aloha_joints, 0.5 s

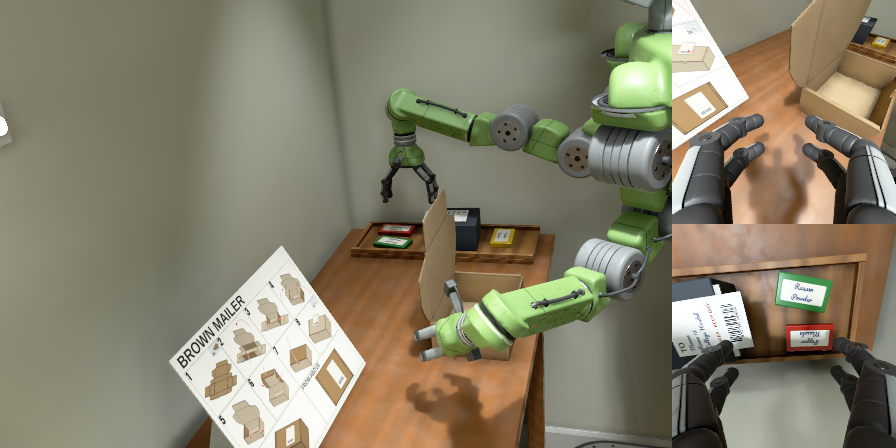R joints 13 39 56 10 49 -133 37, 645 -327 904, 0 0 -100, 100 -3 0, 113, tips 18 -64 146, 18 64 147, -18 64 147, -18 -64 147. L joints 60 -35 94 45 121 -152 63, 402 360 893, 52 -63 -58, -77 -64 0, 45, tips 19 31 146, 18 -31 146, -18 -31 146, -18 31 147. Torso joints 610. Base. Camera 91 1521 1638, 36 -85 -38, -93 -34 -12
[1.047, -0.612, 1.642, 0.778, 2.106, -2.645, 1.103, 0.36, 0.019, 0.031, 0.146, 0.018, -0.031, 0.146, -0.018, -0.031, 0.146, -0.018, 0.031, 0.147, 0.225, 0.686, 0.972, 0.173, 0.851, -2.313, 0.652, 0.89, 0.018, -0.064, 0.146, 0.018, 0.064, 0.147, -0.018, 0.064, 0.147, -0.018, -0.064, 0.147, 0.610, 0.000, 0.000, 0.000]

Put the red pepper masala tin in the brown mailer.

[1.052, -0.615, 1.647, 0.775, 2.113, -2.652, 1.104, 0.36, 0.019, 0.031, 0.146, 0.018, -0.030, 0.147, -0.018, -0.031, 0.146, -0.018, 0.031, 0.146, 0.224, 0.674, 0.988, 0.173, 0.854, -2.319, 0.656, 0.90, 0.018, -0.064, 0.147, 0.018, 0.065, 0.147, -0.018, 0.065, 0.147, -0.018, -0.064, 0.147, 0.610, 0.030, -0.012, -0.003]
